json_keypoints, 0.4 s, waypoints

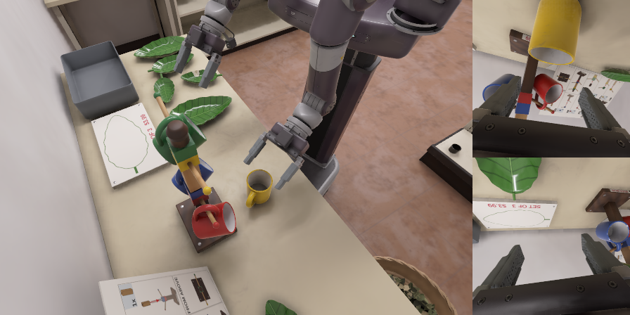R 451 -219 231, 71 -1 -70, 1 100 0, 94. L 521 100 135, 86 -7 -51, 6 100 -2, 94. Base. Camera 813 278 694, -41 -39 -82, -65 76 -2
{"right": {"points": [365.7, -218.3, 315.6, 450.4, -276.0, 231.1, 451.3, -162.0, 231.1]}, "left": {"points": [418.3, 108.3, 196.0, 524.8, 157.2, 133.5, 517.6, 43.5, 136.2]}, "base": [0.0, 0.0, 0.000]}

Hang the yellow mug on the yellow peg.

{"right": {"points": [365.7, -218.6, 315.6, 450.5, -276.3, 231.2, 451.3, -162.3, 231.1]}, "left": {"points": [390.2, 58.2, 215.5, 458.0, 131.6, 127.9, 482.9, 20.3, 128.2]}, "base": [-0.1, 0.0, 0.000]}
